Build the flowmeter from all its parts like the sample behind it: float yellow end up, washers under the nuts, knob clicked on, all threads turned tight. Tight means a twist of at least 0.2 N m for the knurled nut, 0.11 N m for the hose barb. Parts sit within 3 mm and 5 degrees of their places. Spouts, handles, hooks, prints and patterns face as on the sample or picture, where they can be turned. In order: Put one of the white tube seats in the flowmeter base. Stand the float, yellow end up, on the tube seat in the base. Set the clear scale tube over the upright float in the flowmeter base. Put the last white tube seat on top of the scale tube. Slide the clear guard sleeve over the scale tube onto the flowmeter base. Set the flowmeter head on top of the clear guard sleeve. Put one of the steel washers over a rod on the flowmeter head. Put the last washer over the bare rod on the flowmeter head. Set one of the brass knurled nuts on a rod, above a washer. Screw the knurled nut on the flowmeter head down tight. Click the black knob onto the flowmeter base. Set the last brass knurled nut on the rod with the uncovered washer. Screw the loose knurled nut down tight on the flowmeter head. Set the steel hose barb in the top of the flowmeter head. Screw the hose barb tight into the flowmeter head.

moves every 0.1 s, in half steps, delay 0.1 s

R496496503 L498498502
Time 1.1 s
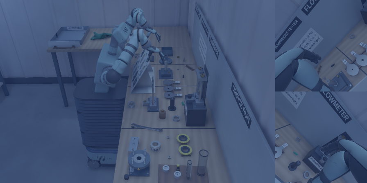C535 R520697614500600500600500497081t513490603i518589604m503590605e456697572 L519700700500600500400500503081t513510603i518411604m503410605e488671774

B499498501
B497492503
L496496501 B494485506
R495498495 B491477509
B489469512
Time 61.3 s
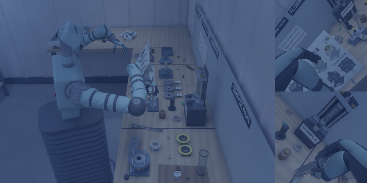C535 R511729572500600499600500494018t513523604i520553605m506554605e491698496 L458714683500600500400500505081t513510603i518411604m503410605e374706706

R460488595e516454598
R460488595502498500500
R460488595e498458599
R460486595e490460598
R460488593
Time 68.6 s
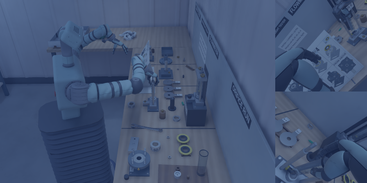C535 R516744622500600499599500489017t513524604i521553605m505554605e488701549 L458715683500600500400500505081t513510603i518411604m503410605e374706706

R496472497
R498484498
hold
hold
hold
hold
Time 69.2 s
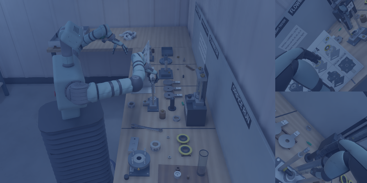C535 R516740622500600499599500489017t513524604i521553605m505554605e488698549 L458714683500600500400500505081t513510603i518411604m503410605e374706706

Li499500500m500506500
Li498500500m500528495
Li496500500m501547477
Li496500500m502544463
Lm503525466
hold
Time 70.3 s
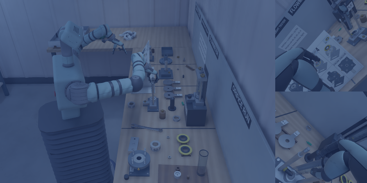C535 R516740622500600499599500489017t513524604i520553605m505554605e488698549 L458714683500600500400500505060t513510603i513413605m505463563e374706706

R481460479500490500500 L530494465504500499500t500488501i500511500
R471442469500486500500 L547490449506502499500e562482504
R464426462502482500500 L562488435506502499500t500494499i500506499e591486499
R461418457502478502500 L571490425506502499500t500497498i500510499e611494490
R464426449500478502500 L574490421507502497500t500493499i500511500e617498479
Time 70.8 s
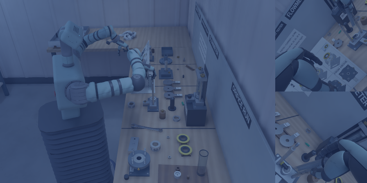C535 R510727615501600500600499500017t513524604i520553605m505554605e492691540 L468713673500600504400499506038t513496605i513428606m505464563e388701707

R473438443498478500500 L576488421507502497500t500490500i500510500e619500469
R489466431498478502500 L574488421509502497500t500489500i500505500e616498459
R507494420500478502500 L574490421509502497500t500497500i500501500e610496451
R525512411500478502500 L576490420507502497500t500487498i501515497m500500499e603496444
R536526405500478502500t499510498m501494498 L576492420507502497500t500499500i500501500m499500500e598498435
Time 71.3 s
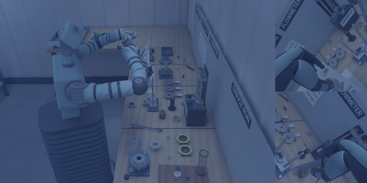C535 R505716599501600500598499521017t513524604i520553605m505554605e494687521 L489711653500599511400500507021t513485605i513440605m505464563e419699698

R548528409500478500500 L574500421509502497500t500497500i500501500m499500500e589502430
R552526418500478500500 L569516424511502498500i499494501m500500501e577510426
R548522429500480500500 L562540431511502498500
R540516442498482500500 L554560442511502498500t500499500
R527512460498488500500 L537580460509502495500
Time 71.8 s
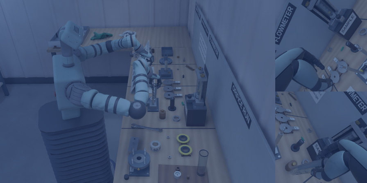C535 R519723576500600501591500541017t512523605i520552605m506554605e490704495 L509715633501598520400499509016t513481604i513442605m505464563e441700679

R516506476500494498500e490522484 L522596475509502495500m500500499
R505500493 L510604488509502497500
L501604496508502499500
R498496502498500500500t502511497i499496499 L496602499506502499500
L496600499507502497500
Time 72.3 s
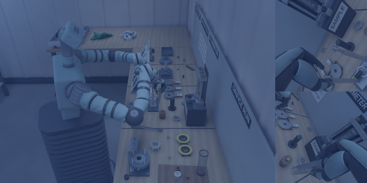C535 R523726569500600501589499546017t512523605i520552605m506554605e487708490 L516742626503596528401500510015t513480604i513441605m505464562e444715671

L496590499507502497500
L496574499506502499500
L498550500
L498530500502500500500
L496512499
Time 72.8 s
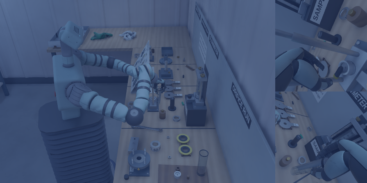C535 R523726569500600500589500547017t513524604i520553605m506554605e487708490 L516765626504594534401500512015t513480604i513441605m505464562e440726669

hold
hold
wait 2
R496496501
R495496503 L499496504
R495496505
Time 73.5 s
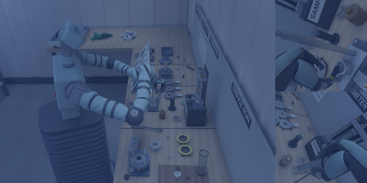C535 R523726569500600500589500546017t513524604i520553605m506554605e487708490 L516766626504594534401500512015t513480604i513441605m505464562e440727668

hold
hold
hold
L498506502
L499516504
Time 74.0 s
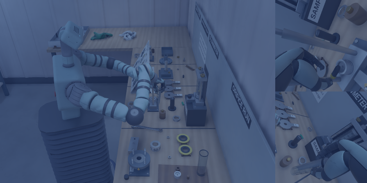C535 R523726570500600500589500547017t513524604i520553605m506554605e487708491 L516767627504594534401500512015t513480604i513441605m505464562e440727669

L499520504
L499520504
L499516506
L499512506
L497510504
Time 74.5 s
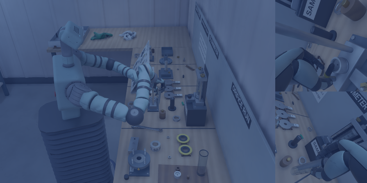C535 R523726570500600500589500547017t513524604i520553605m506554605e487708491 L517772628504594534401500512015t513480604i513441605m505464562e439729668

L497508504
hold
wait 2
Lt500495500i500504500
hold
Li500505500
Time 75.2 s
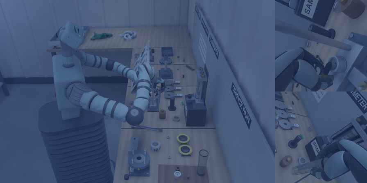C535 R523726570500600500589500547017t513524604i520553605m506554605e487708491 L517774628504594534401500512014t513480604i513442605m505464562e438730668

Lt500496500i500505500
Lt499496500i500505500
Li500505500
Lt500496500i501505500
Lt500499499i500502499
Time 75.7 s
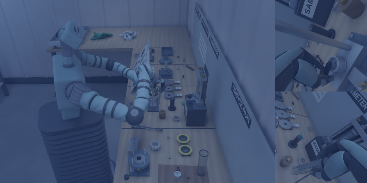C535 R523726570500600500589500547017t513524604i520553605m506554605e487708491 L517774628504594534401500512005t513473605i513449606m505464562e438730668

Lt501496499i501504499m500500499
Lm500500498
Lt501495499i501505499m500500497
Lt500495499
Lm500500498
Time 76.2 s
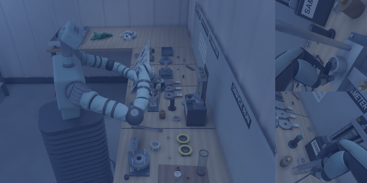C535 R523726570500600500589500547017t513524604i520553605m506554605e487708491 L517774628504594534401500512004t513473604i513450606m505464560e438730668

hold
hold
L498494498
Ri499496499m499493497 L497490495
L497488495
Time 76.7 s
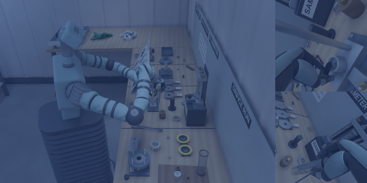C535 R523726570500600500589500547017t513524604i520553605m506554605e487708491 L517774628504594534401500512003t513473604i513450606m505463558e438730668

L497488493
L497490491
L497490491
hold
hold
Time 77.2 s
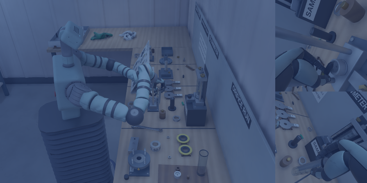C535 R523726570500600500589500547017t513524604i520553605m505554605e487708491 L517772626504594534401500512003t513473604i513450606m505463558e439730667

hold
Lt501496499i500504499m500500499
Lt501497499
Li500503499
Lm500500501
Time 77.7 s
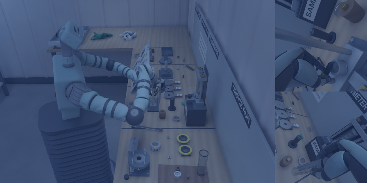C535 R523726570500600500589500547017t513524604i520553605m505554605e487708491 L517772626504594534401500512004t513473604i513450606m505463558e439729667

hold
hold
Lt500497500m500500501
hold
hold
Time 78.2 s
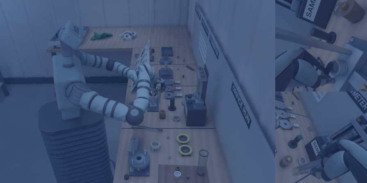C535 R523726570500600500589500547017t513524604i520553605m505554605e487708491 L517772626504594534401500512004t513473604i513450606m505463559e439729667

L496500501
L496502501i500502499
L498502502
L498502502
L498502502
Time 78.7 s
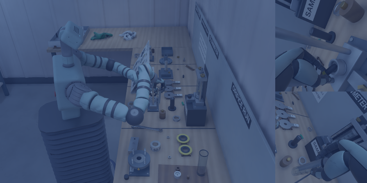C535 R523726570500600500589500547017t513524604i520553605m505554605e487708491 L516773626504594534401500512004t513473605i513449605m505463559e439730667

L498502502
hold
Rt499511497
L498498500
hold
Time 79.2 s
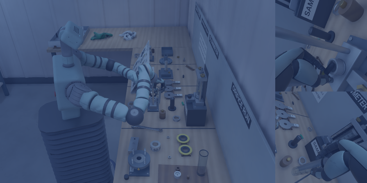C535 R523726570500600500589500547017t513524604i520553605m505554605e487708491 L516773626504594534401500512004t513473605i513449605m505463559e439730667

hold
hold
Lt500499500i500501500
Lt501500500i500501500
Lt500501500i500499500
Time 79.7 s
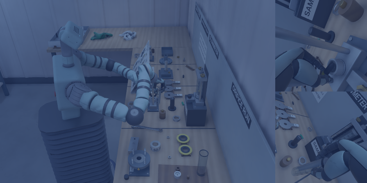C535 R523726570500600500589500547017t512524604i520553605m505554605e487708491 L516774626504594534401500512004t513473605i513449605m505463559e439730667

Lt500502500i500498500
Lt500502500i500497500
Lt500503500i500497500
Lt500504500i500496500m500500501
Lm500500502
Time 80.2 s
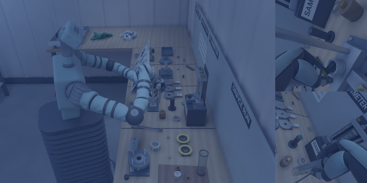C535 R523726570500600500589500547017t512524604i520553605m505554605e487708491 L516774626504594534401500512008t513476605i513447605m505463559e439730667

hold
Lt500500499m500500502
hold
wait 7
L496496501496500499500
L496496501494498499500
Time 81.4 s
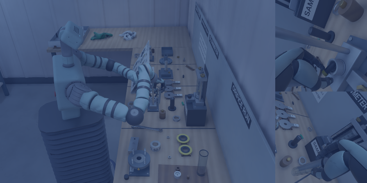C535 R523726570500600500589500547017t512524604i520553605m505554605e487708491 L516774626504594534401500512012t513478604i513444605m505463562e439730667

L498496502488498500500
L498494502482496501500
L498494500479496503500
L498494500481496503500
L498496502486498502500
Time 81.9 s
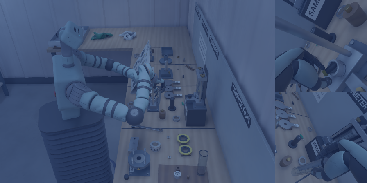C535 R523726570500600500589500547017t512524604i520553605m505554605e487708491 L516773626502598521400500509012t513478604i513444605m505463562e437731669

L498496502492498501500
L498496502496498499500
hold
hold
hold
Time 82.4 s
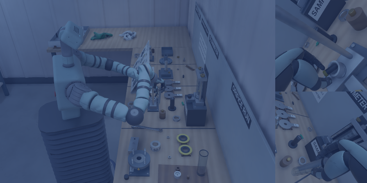C535 R523726570500600500589500547017t512524604i520553605m505554605e487708491 L516773626501599514400500507012t513478604i513444605m505463562e436731671

Lt500496500i500505500
hold
Lt500496500i500506500
Lt500496500i500506500
Li501506500
Lt500501500i500502499
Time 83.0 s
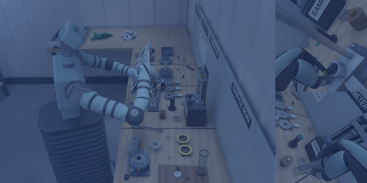C535 R523726570500600500589500547017t512524604i520553605m505554605e487708491 L516773626501599514400500507005t513474604i513450606m505463562e436731671

Lt500498499i501504498m500500499
Lm500500498
Rt501511497 Lt500495499i500504499m500500497
hold
hold
